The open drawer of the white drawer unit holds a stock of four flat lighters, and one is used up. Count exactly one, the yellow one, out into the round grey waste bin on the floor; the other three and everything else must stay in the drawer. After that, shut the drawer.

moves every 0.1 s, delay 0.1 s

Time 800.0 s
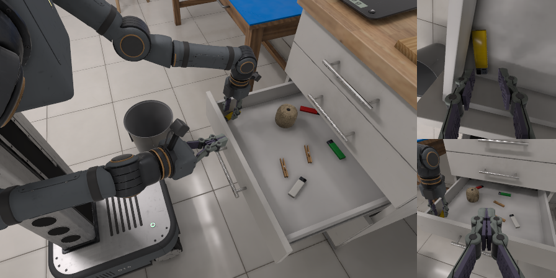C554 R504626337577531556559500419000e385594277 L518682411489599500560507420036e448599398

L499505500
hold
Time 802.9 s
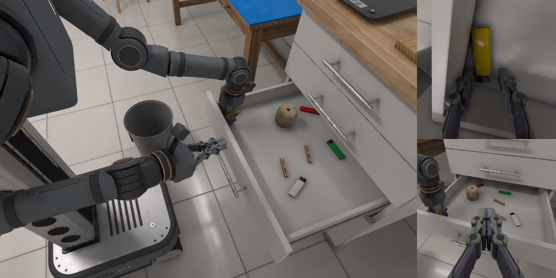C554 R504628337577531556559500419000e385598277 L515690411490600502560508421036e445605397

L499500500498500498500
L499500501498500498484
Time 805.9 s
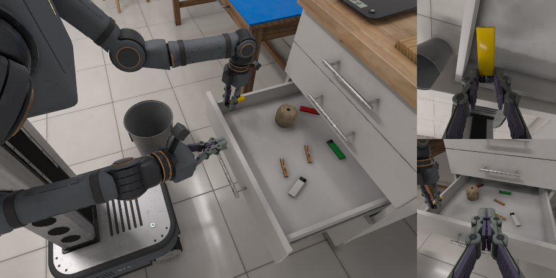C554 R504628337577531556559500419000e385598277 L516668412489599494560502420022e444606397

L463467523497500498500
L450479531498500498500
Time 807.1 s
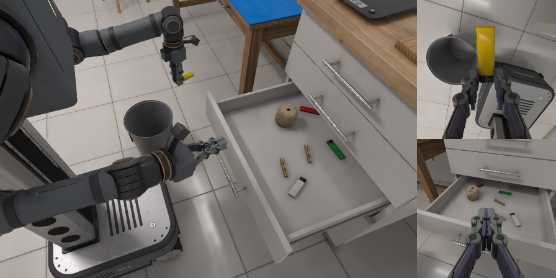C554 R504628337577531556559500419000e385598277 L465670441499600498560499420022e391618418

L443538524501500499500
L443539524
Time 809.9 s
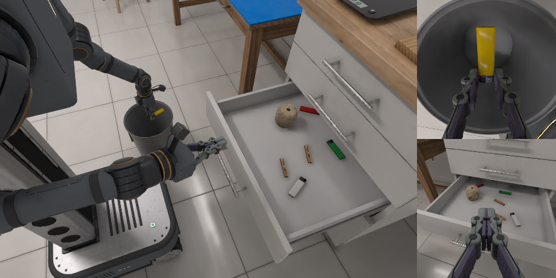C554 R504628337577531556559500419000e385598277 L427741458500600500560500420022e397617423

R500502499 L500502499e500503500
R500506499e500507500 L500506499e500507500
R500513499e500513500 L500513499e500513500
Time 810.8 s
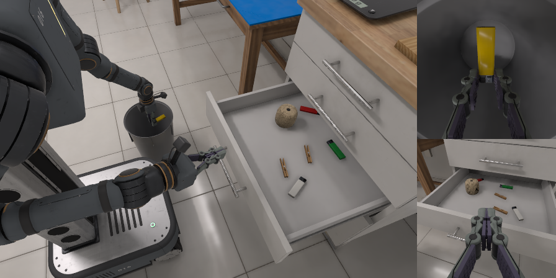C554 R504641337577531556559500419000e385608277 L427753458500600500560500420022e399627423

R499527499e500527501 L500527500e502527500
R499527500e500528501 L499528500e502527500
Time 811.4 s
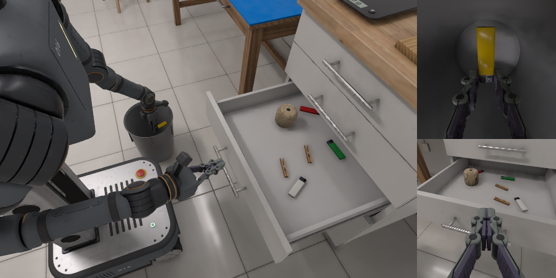C554 R504654337577531556559500419000e385622277 L427767458500600500560500420022e401640423

R499527499e500527500 L500527500e500528500
R500526500e500528500 L500526500e497528499
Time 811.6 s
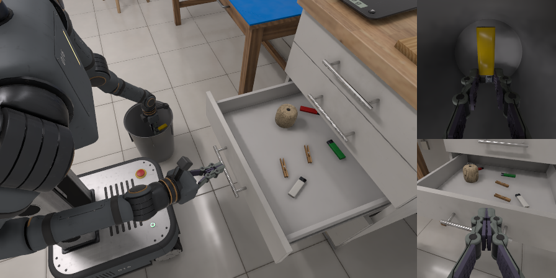C554 R504659337577531556559500419000e385626277 L427772458500600500560500420022e401645423

R500526500e500528500 L500526500e498528499
R500526500e500528500 L500526500e498528500
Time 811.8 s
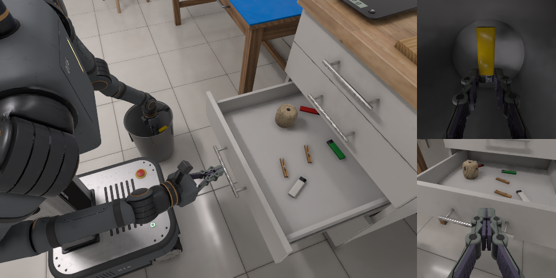C554 R504664337577531556559500419000e385631277 L427776458500600500560500420022e401649423

R499527499e500527500 L500526500e498528500
R499528499e500528500 L500527500e500528500
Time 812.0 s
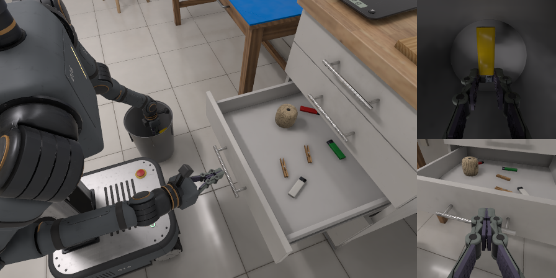C554 R504668337577531556559500419000e385635277 L427780458500600500560500420022e400654423

R500528499e500528500 L500527500e499528500
R500527500e500528501 L500527500e500528500
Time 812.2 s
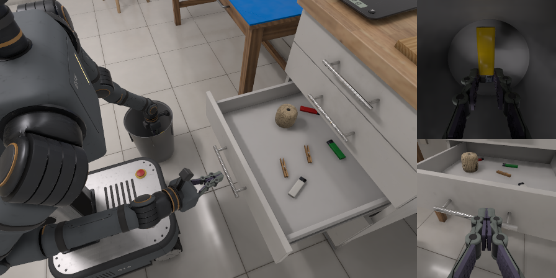C554 R504672337577531556559500419000e385640277 L427785458500600500560500420022e400658423

R500527500e500528501 L500527500e500528500
R500526500e500528501 L500526499e498528499
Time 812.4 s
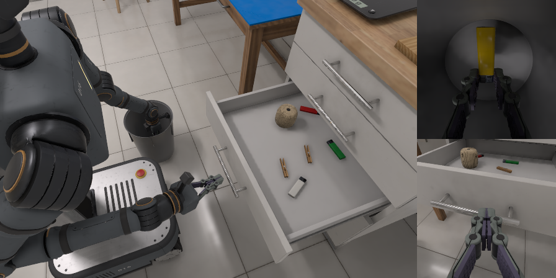C554 R504677337577531556559500419000e385644277 L427789458500600500560500420022e400663423

R500524499e499527500 L500524500e493528498
R500519499e499525500 L500519500e486527497
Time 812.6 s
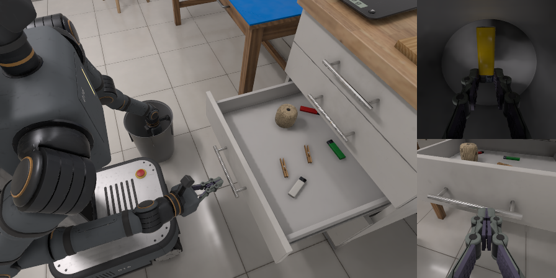C554 R504681337577531556559500419000e385649277 L427794458500600500560500420022e400667423

R499513499e499518500 L500512500e488520498
L500506500
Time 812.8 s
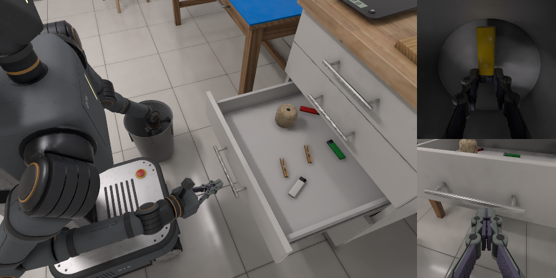C554 R504685337577531556559500419000e385653277 L427797458500600500560500420022e399672423

hold
hold
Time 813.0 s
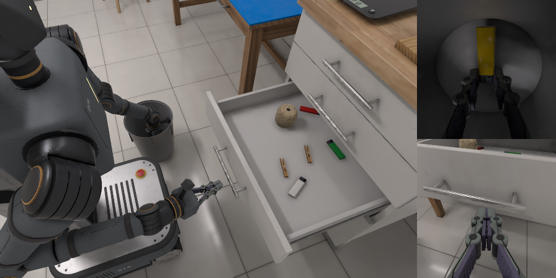C554 R504686337577531556559500419000e385655277 L427798458500600500560500420022e397675423

R500500500
hold
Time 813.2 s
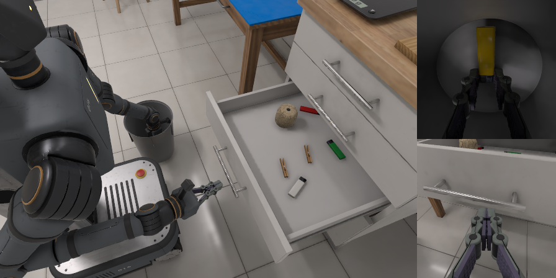C554 R504686337577531556559500419000e385655277 L427798458500600500560500420022e397675423

hold
L500502499
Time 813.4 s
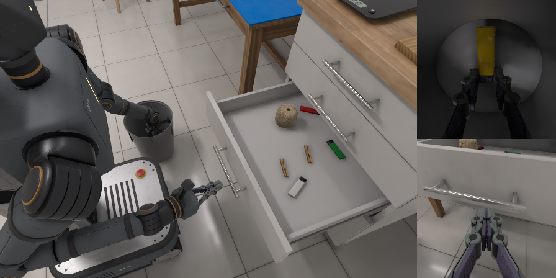C554 R504686337577531556559500419000e385656277 L427798458500600500560500420022e397675423

L499505498500500500528
L499506498
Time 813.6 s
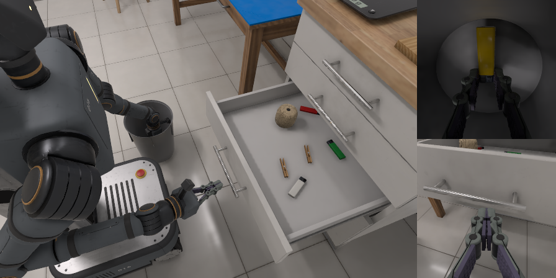C554 R504686337577531556559500419000e385656277 L427799458500600500560500420022e397675423

L499506498
hold
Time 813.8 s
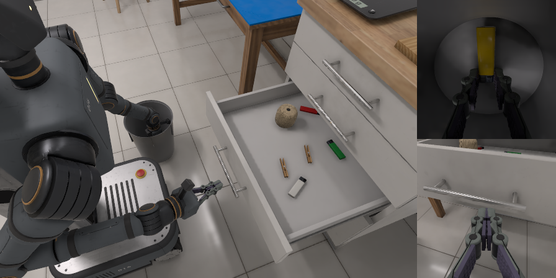C554 R504686337577531556559500419000e385656277 L427800457500600500560500420024e399674423

R501500500
R503500501
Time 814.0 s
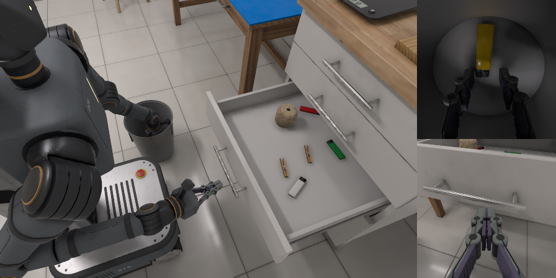C554 R504686337577531556559500419000e385656277 L426801457500600500560500420045e401674423

R505500501 L500498500
R508499502 L500493500
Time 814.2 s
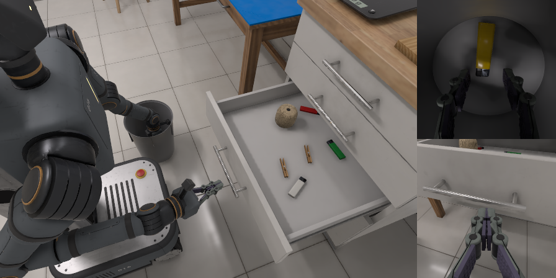C554 R505686337577531556559500419000e385656278 L426801457500600500560500420050e401674423

R510499503 L500485500
R511499504 L500473500
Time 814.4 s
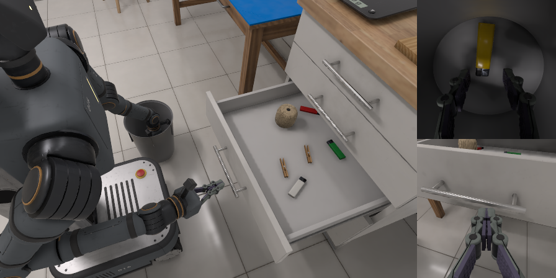C554 R506686337577531556559500419000e386657278 L427800457500600500560500420050e400674423

R511500504 L500462500
R512500504 L499450500
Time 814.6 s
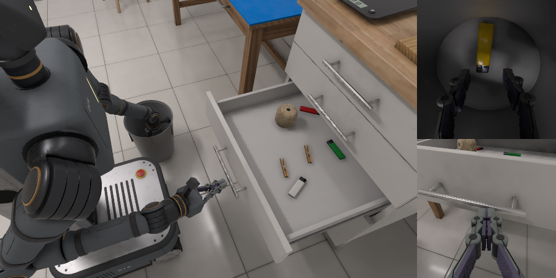C554 R508686338577531556559500419000e388659278 L427795457500600500560500420050e394675422

R514499504 L500442498
R518499506 L500436498
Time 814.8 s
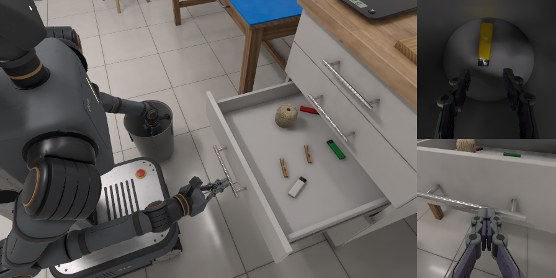C554 R510686339577531556559500419000e390660279 L427787457500600500560501420050e384674421

R523499508 L502434497
R530500510 L504434497
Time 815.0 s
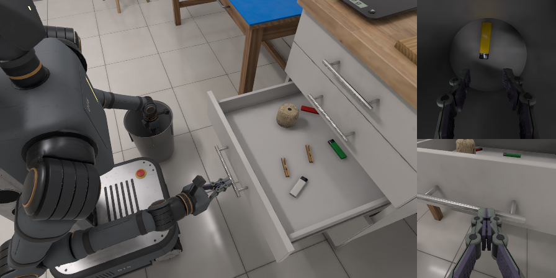C554 R512686340577531556559500419000e392662279 L427777457500600501560501420050e375670423

R535500512 L507435496
R540500514 L510435495
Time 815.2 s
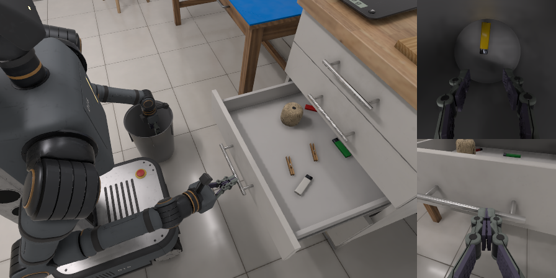C554 R517685341577531556559500419000e396666281 L427766457500600501560500420050e368666426

R545500516 L512436494499500500540
R549500517 L513438494499500500540
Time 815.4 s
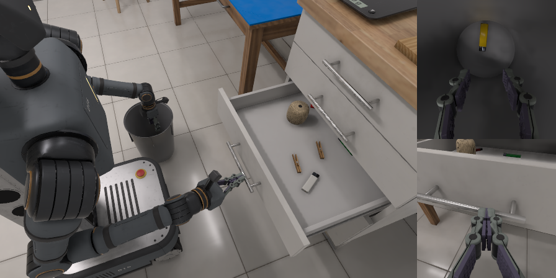C554 R524685344577531556559500419000e402670283 L429756456500600501560500420050e363661430

R551500518 L514441494499500500540
R552500518 L513448495499500500540
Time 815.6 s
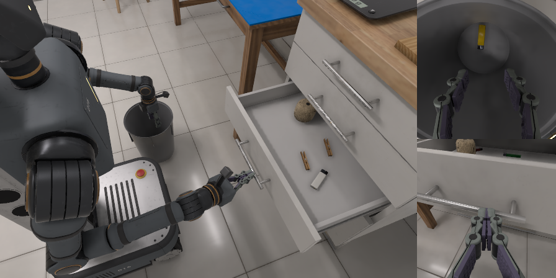C554 R532686347577531556559500419000e410674286 L431746455501600501560500420061e360655437

R553500518 L512456495499500501540
R553500519 L509467496
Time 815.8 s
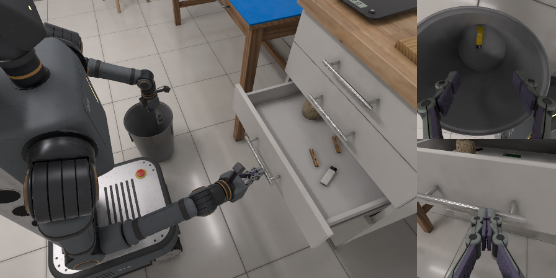C554 R540686350577531556559500419000e419677289 L433738454501600500560500420086e360648443

R553500519 L506476497
R552500518 L503485499
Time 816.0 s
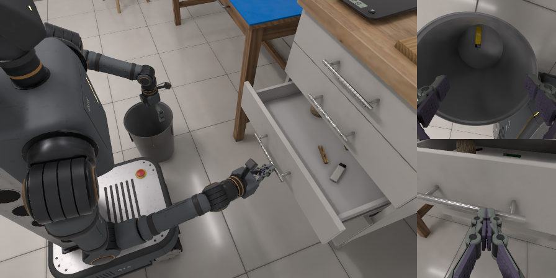C554 R549686353577531556559500419000e428678292 L435732454500600500560500420106e361643449

R551500518 L501492499500501500500
R548499516
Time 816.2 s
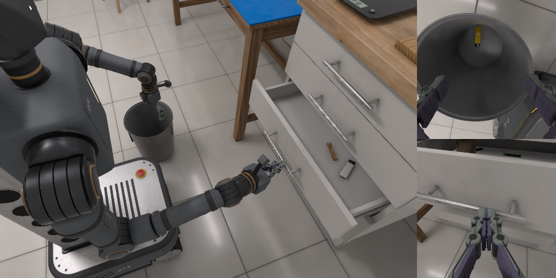C554 R558686356577531556559500419000e436679296 L435730453500600500560500420106e361640451

R545499515
R541499514
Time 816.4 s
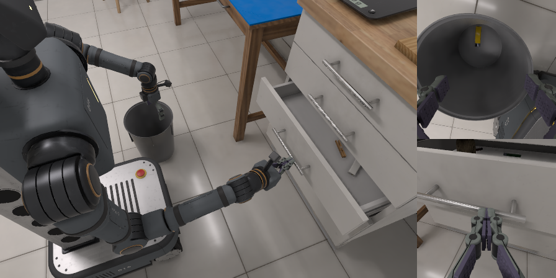C554 R566686359577531556559500419000e445678299 L435730453500600500560500420106e362639452

R537499513 L500499500
R532499511
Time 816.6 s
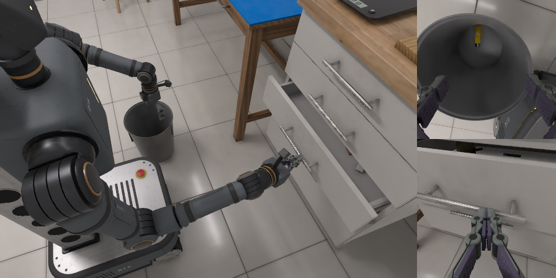C554 R572686362577531556559500419000e451677301 L435730453500600500560500420106e362639452

R527500509
R522500507
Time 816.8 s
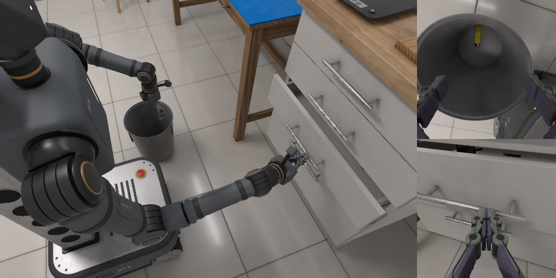C554 R578686363577531556559500419000e457675303 L435730453500600500560500420106e362639452

R518500506
R515499505
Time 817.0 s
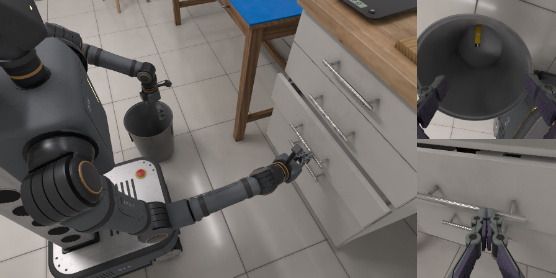C554 R581686365577531556559500419000e461674305 L435730454500600500560500420106e362639452

R512499504
R510499503
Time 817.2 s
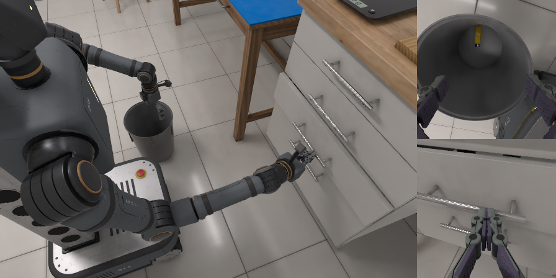C554 R584686366577531556559500419000e463673306 L435730454500600500560500420106e362639452

R508499502
R506499502
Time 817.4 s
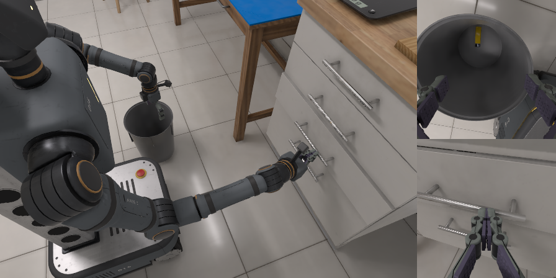C554 R586686366577531556559500419000e465672306 L435730454500600500560500420106e362639452

R505499501
R504500501
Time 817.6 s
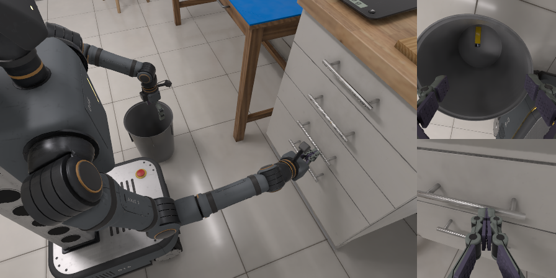C554 R587686367577531556559500419000e466672307 L435730454500600500560500420106e362639452

R503499501
hold
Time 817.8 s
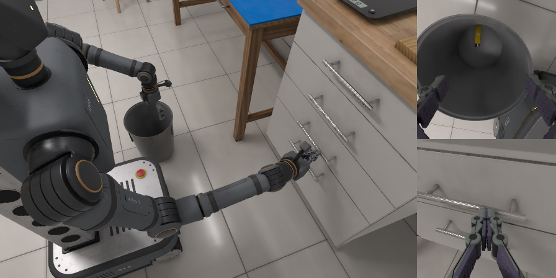C554 R587686367577531556559500419000e467671307 L435730454500600500560500420106e362639452

hold
hold
hold
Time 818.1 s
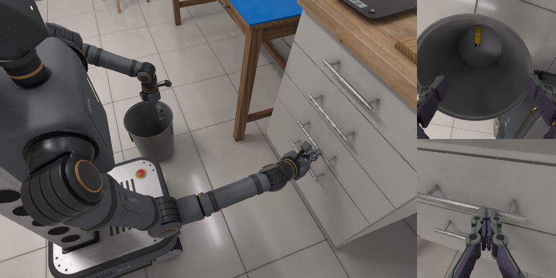C554 R588686367577531556559500419000e468671307 L435730454500600500560500420106e362639452

hold
R502498499
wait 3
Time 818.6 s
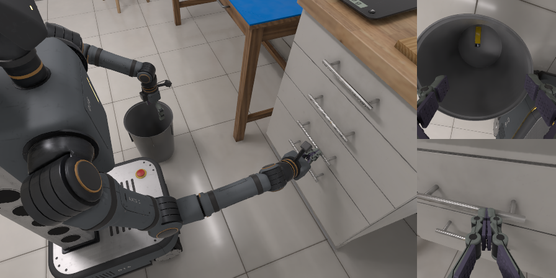C554 R588686367577531556559500419000e468671307 L435730454500600500560500420106e362639452

R495499497
R488499494500500500540
R476499489500500500540
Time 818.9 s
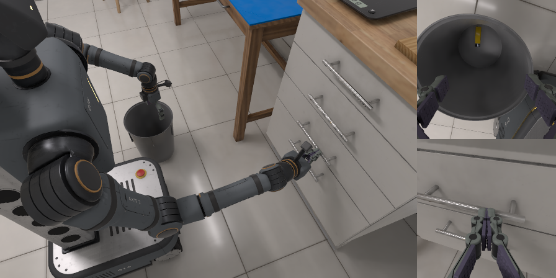C554 R588685367577531556559500419000e468671307 L435730454500600500560500420106e362639452

R467499484500500500540
R461499482500500500540
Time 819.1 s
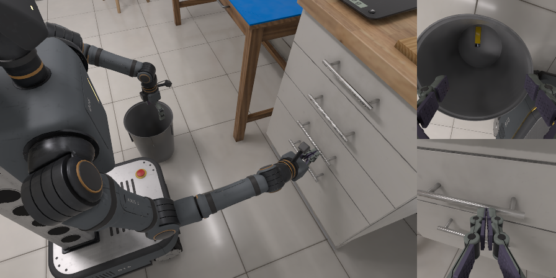C554 R585686366577531556559500419005e465672306 L435730454500600500560500420106e362639452

R458499481500500500540
R459499481500500499540
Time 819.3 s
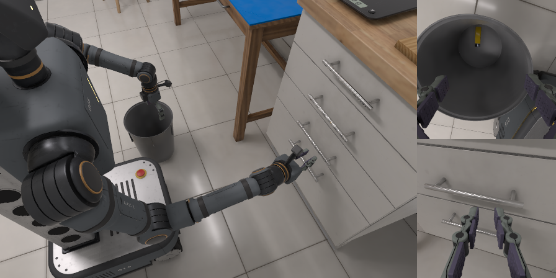C554 R579685363577531556559500419031e459675303 L435730454500600500560500420106e362639452

R462500483501500500540
R469500486501500500540
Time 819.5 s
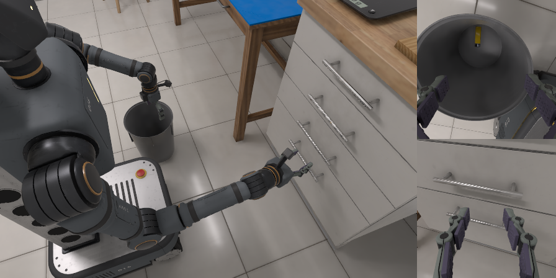C554 R572685360577531556559500419059e452677300 L435730454500600500560500420106e362639452

R477499490501500500533
R487499494
